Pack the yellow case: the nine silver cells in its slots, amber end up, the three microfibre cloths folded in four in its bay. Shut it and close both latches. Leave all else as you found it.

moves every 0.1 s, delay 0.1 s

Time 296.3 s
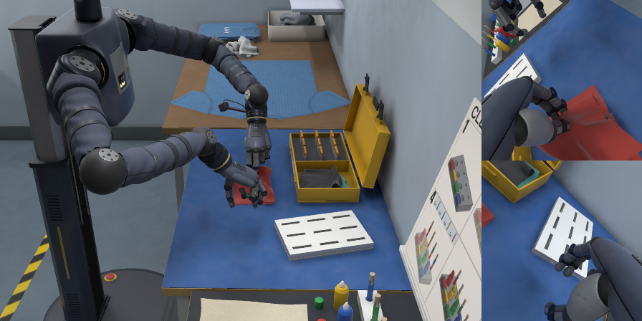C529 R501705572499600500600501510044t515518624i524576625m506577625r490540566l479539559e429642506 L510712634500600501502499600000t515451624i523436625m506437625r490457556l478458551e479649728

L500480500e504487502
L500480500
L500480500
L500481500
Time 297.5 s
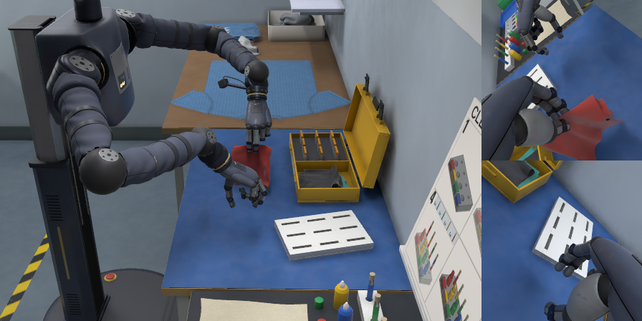C529 R502705572499600500600501510044t515518624i524576625m506577625r490540566l479539559e429642506 L510695634500600501502499600000t515451624i523436625m506437625r490457556l478458551e481642730

hold
hold
hold
hold
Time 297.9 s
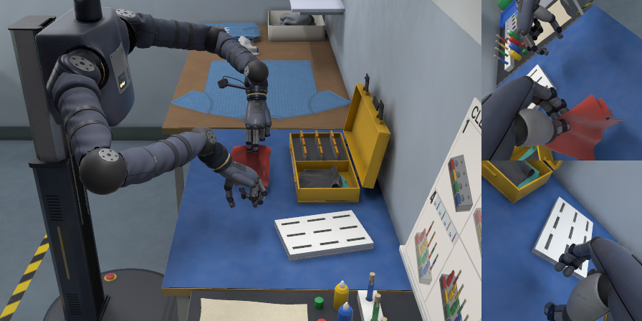C529 R501705572499600500600501510044t515518624i524576625m506577625r490540566l479539559e429642506 L510695634500600501502499600000t515451624i523436625m506437625r490457556l478458551e481642730

hold
hold
hold
hold
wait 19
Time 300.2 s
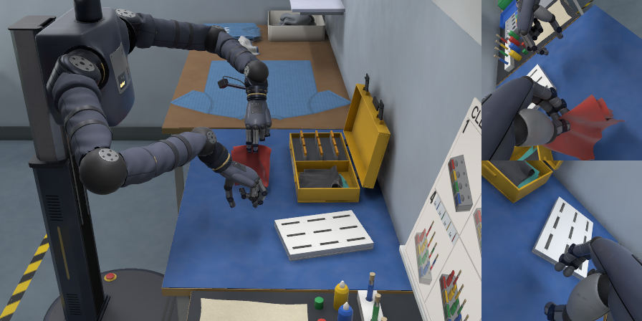C529 R501705572499600500600501510044t515518624i524576625m506577625r490540566l479539559e429642506 L510695634500600501502499600000t515451624i523436625m506437625r490457556l478458551e481642730

hold
hold
hold
hold
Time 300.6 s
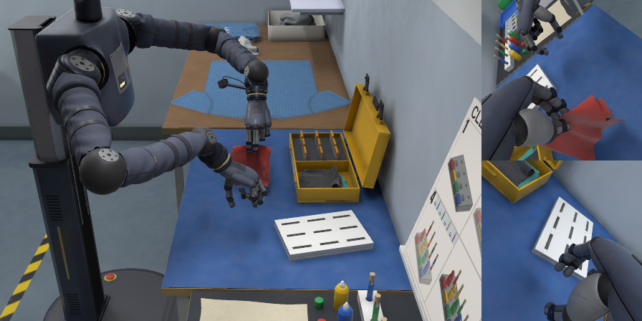C529 R501705572499600500600501510044t515518624i524576625m506577625r490540566l479539559e429642506 L510695634500600501502499600000t515451624i523436625m506437625r490457556l478458551e481642730

hold
hold
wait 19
L502500501500497500500
L503499501500494500500
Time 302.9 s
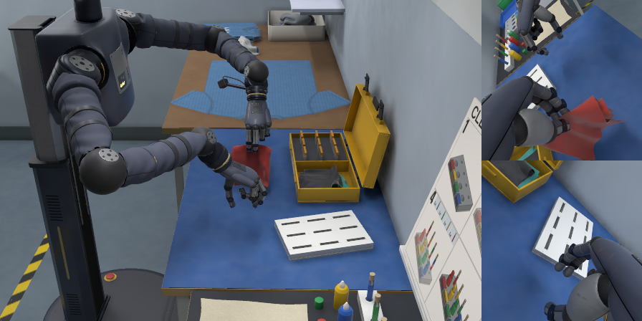C529 R501705572499600500600501510044t515518624i524576625m506577625r490540566l479539559e429642506 L510695634500600501499499600000t515451624i523436625m506437625r490457556l478458551e481642730

L504499501500491500500
L506500502500488500500
L507500502500486500500
L508500502500484500500
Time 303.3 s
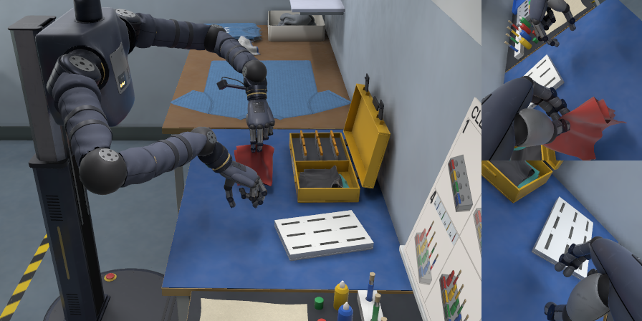C529 R501705572499600500600501510044t515518624i524576625m506577625r490540566l479539559e429642506 L512695635500600501484499599000t514451624i523436625m506437625r490457556l478458551e481641732

L508500502500483500500e500496502
L508500502500483500500
L508499502500483500500
L509499502500483500500
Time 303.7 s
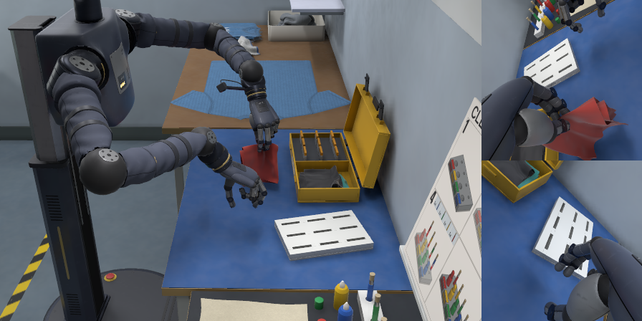C529 R501705572499600500600501510044t515518624i524576625m506577625r490540566l479539559e429642506 L516695635499600501460499591000t514451623i523436625m506437625r490457556l478458551e480640733

L509499502500483500500
L508500502500484500500
L508500502500484500500
L508500502500483499500
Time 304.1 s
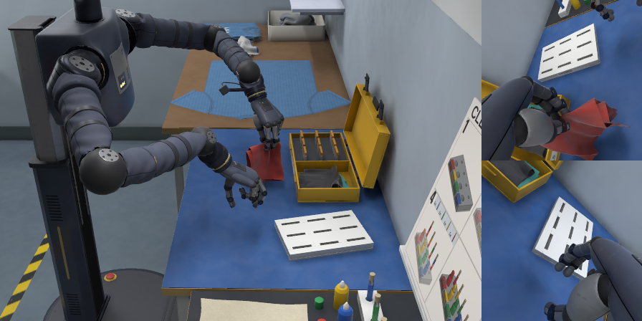C529 R502705572499600500600501510044t515518624i524576625m506577625r490540566l479539559e429642506 L520695636499600500438499579000t514451623i523436625m506437625r490457556l478458551e480642732

L509500502500483499500
L509500502500483500500
L509500502500483500500e504501492
L510500502501483500500
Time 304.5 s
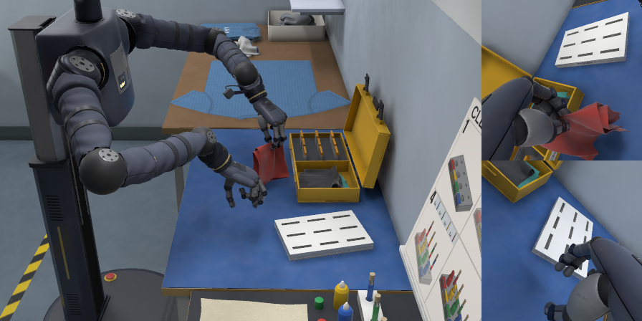C529 R501705572499600500600501510044t515518624i524576625m506577625r490540566l479539559e429642506 L524695637500600500420500560000t514451623i523436625m506437625r490457556l478458551e481643730

L511500503501483500500
L511501503500483500500
L512501502500483500500
L513501502500483500500
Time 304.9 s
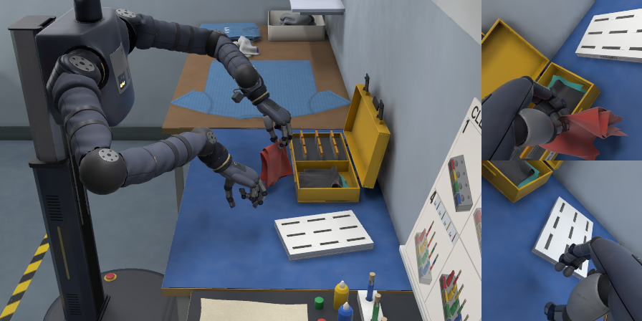C529 R501705572499600500600501510044t515518624i524576625m506577625r490540566l479539559e429642506 L529695638499600500408499538000t514451623i523437625m506437625r490457556l478458551e483645725

L516501501500484500500
L518502501500484500500
L521503501500486500500
L523503501500489499500
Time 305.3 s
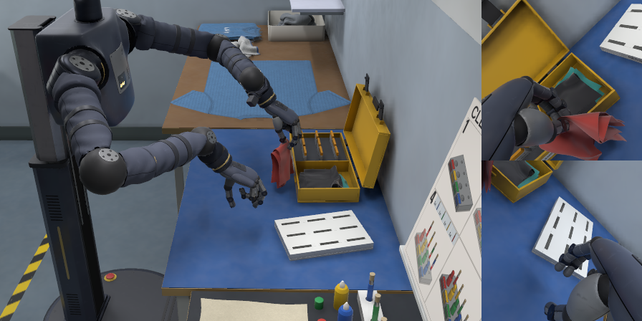C529 R501705572499600500600501510044t515518624i524576625m506577625r490540566l479539559e429642506 L537696638499600499401499516000t514450623i523437625m506437625r490457556l478458551e485647719

L523504501501493499500e506498486
L522506500501495500500e506496487
L522507500500496500500
L522508500500497500500
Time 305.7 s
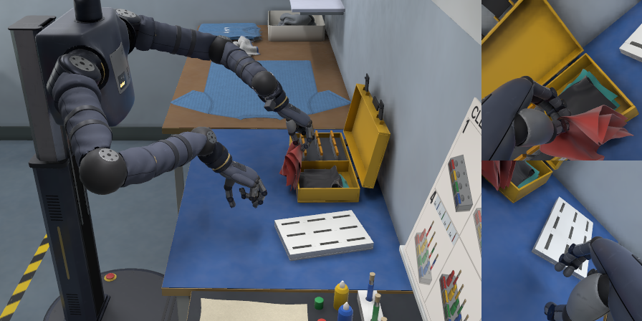C529 R501705572499600500600501510044t515518624i524576625m506577625r490540566l479539559e429642506 L548699638499600500400499506000t514450623i523437625m506437625r490457556l478458551e487646713

L521509500500498499500
L520510500500498499500
L519512500
L519513500
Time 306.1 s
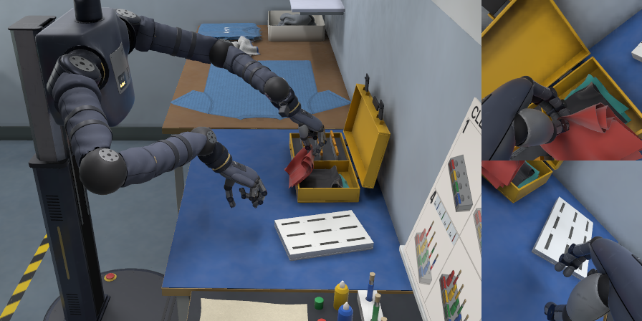C529 R501705572500600500600501510044t515518624i524576625m506577625r490540566l479539559e429642506 L556704637499600500400499504000t513450623i523437625m506437625r490457556l478458551e488648707

L519514500
L519514500
L518514501
L518515500
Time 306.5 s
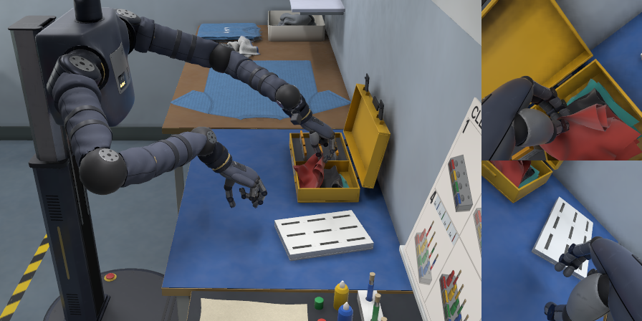C529 R502705572499600500600501510044t515518624i524576625m506577625r490540566l479539559e429642506 L564709637499600500400499504000t513450623i523437625m506437625r490457556l478458551e488649700

L517516500
L516516500
L515514500
L513512500
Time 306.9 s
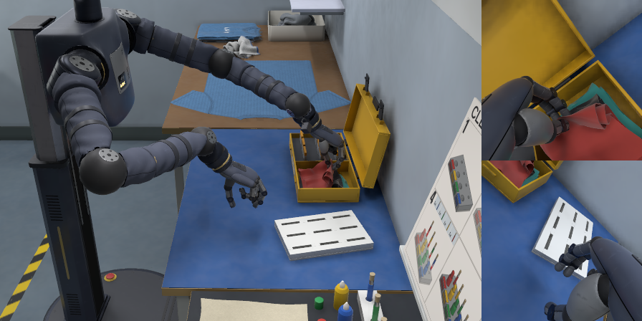C529 R502705572499600500600501510044t515518624i524576625m506577625r490540566l479539559e429642506 L571716637499600500400499504000t513450623i523437625m506437625r490457556l478458551e488651691

L510510500
L507507500
L504504500
hold
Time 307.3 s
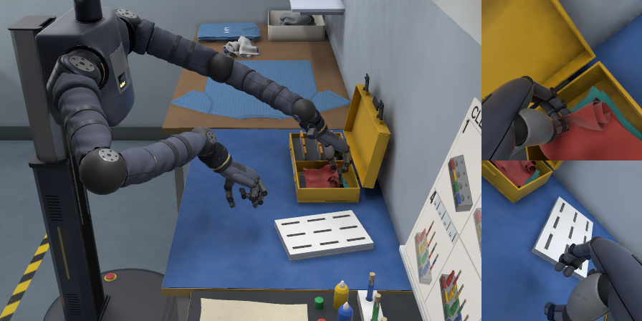C529 R502705572499600500600501510044t515518624i524576625m506577625r490540566l479539559e429642506 L574720636499600500400499504000t513450623i523437625m506437625r490457556l478458551e487652685

hold
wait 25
L500499500
L501499500t504480490i499509497m500512495r500501501l500500501
L502499500t503501498i500502499m500503498r500501502
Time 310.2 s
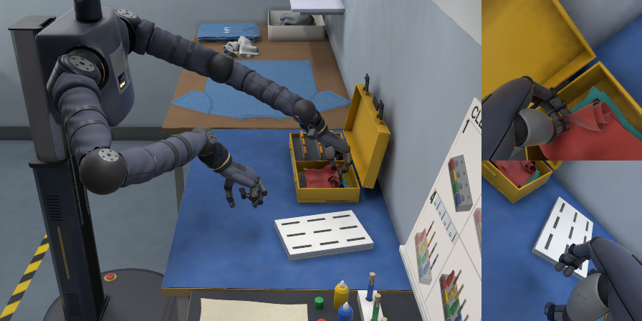C529 R501705572499600500600501510044t515518624i524576625m506577625r490540566l479539559e429642506 L574719637500600500400500504000t514451623i523437624m506437625r490457556l478458551e487652685

L502499500t502519501i501495501m501496500r500503506l501503505
Lt501524501i501493501m500493500r500502506l501502505
L501498501t500525501m501492501
Lt500512500m500496500l500500502
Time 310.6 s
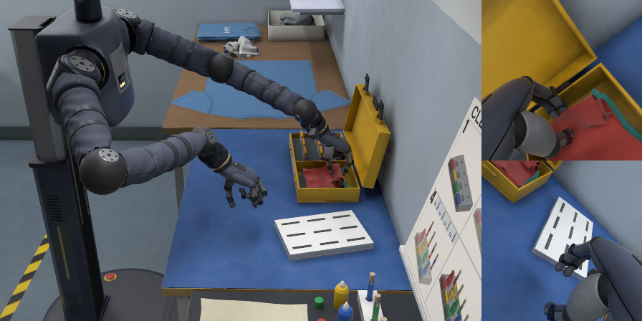C529 R502705572499600500600501510044t515518624i524576625m506577625r490540566l479539559e429642506 L575719636500600500400500504026t515472624i524431625m506432625r490460562l479460556e487651684

L502499501t500504500m500499500r500500502l500500502
L502499500r500500502
Lr500500502l500500502
Lr500500502
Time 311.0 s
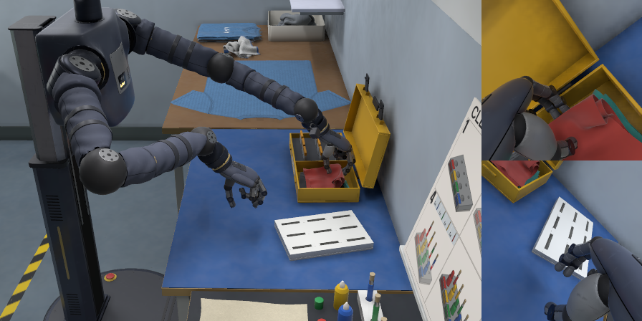C529 R502705572499600500600501510044t515518624i524576625m506577625r490540566l479539559e429642506 L575719636500600500400500504031t515476624i524430625m506430625r490460565l478461559e487651684

hold
hold
L500494500
L500487500
L500479501
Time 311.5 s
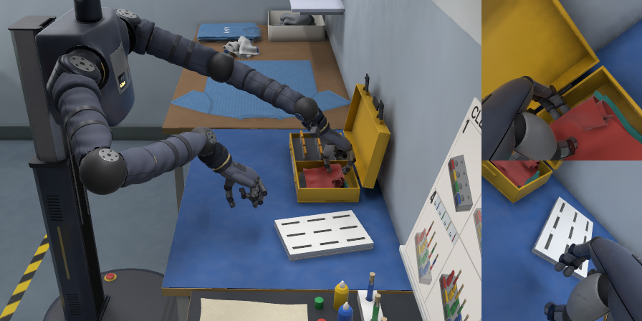C529 R502705572499600500600501510044t515518624i524576625m506577625r490540566l479539559e429642506 L576716636500600500400500504031t515476624i524430625m506430625r490460566l478461559e488650685

L499475501e505487513
L497470502500501500500
L493468504499502499500
L487470509499504498500
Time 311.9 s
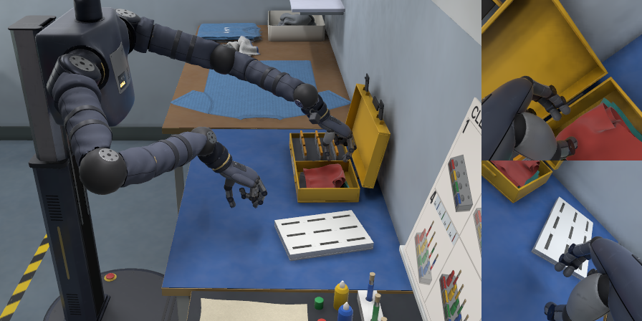C529 R502705572499600500600501510044t515518624i524576625m506577625r490540566l479539559e429642506 L574704637501600500400501506031t515476624i524430625m506430625r490460566l478461559e490645693

L481473513499506496500
L476478516499507495500
L473481517499508495500
L472483517499509496500
